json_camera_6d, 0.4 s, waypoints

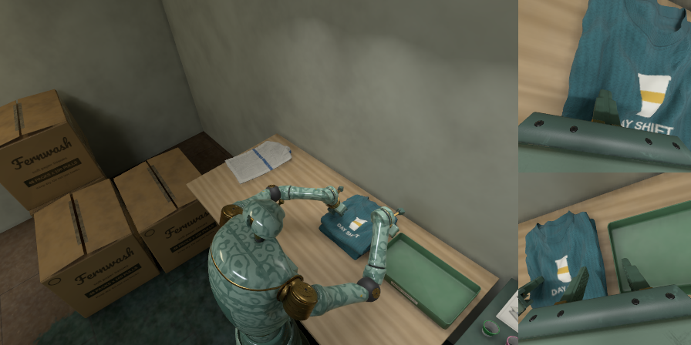R 585 266 1443, 40 40 82, 61 55 -57, 60. L 441 223 1689, 48 54 69, 57 41 -71, 0. Base. Camera 1428, -14 -73 -67
{"right": {"position": [0.585, 0.266, 1.443], "rotation": [0.680, -0.733, 0.021, 0.612, 0.551, -0.568], "gripper": 0.060}, "left": {"position": [0.441, 0.223, 1.689], "rotation": [0.666, -0.737, 0.116, 0.574, 0.407, -0.711], "gripper": 0.000}, "base": [0.000, 0.000, 0.000]}

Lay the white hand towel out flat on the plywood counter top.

{"right": {"position": [0.585, 0.267, 1.443], "rotation": [0.680, -0.733, 0.021, 0.612, 0.551, -0.567], "gripper": 0.060}, "left": {"position": [0.437, 0.203, 1.670], "rotation": [0.666, -0.737, 0.115, 0.573, 0.407, -0.712], "gripper": 0.001}, "base": [0.000, 0.000, 0.000]}
